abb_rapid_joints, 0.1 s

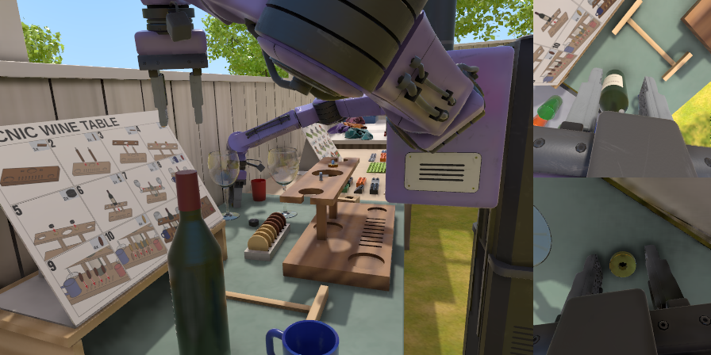R joints 86 34 67 51 -52 -73 -6, 656 -317 774, 10 9 -99, 64 -77 0, 48. L joints 138 72 71 111 -20 -122 23, 431 298 1125, 11 -18 -98, -87 -50 0, 42. Torso joints 707. Base. Camera 113 773 1153, 35 -91 -24, -94 -34 -5
T_ROB_R: MoveAbsJ [86.5,34.5,66.9,51.3,-52.1,-72.7,-6.5], vmax, fine, tool0;
T_ROB_R: g_MoveTo 48.1;
T_ROB_L: MoveAbsJ [138.0,72.4,71.3,110.5,-20.3,-122.4,23.2], vmax, fine, tool0;
T_ROB_L: g_MoveTo 42.1;
Set_torso [707.4];
Set_base [0.0,0.0,0.0];

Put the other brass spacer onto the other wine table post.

T_ROB_R: MoveAbsJ [86.4,34.4,66.9,51.1,-52.0,-72.8,-6.5], vmax, fine, tool0;
T_ROB_R: g_MoveTo 8.1;
Set_base [-0.1,0.0,0.0];
